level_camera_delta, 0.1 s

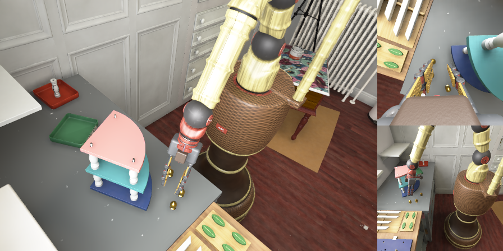R 50 752 480, -16 96 -22, -94 -8 32, 41. Base. Camera 1628, 10 70 71, 99 -14 0

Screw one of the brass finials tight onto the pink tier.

R508519485513516487500 B500500500
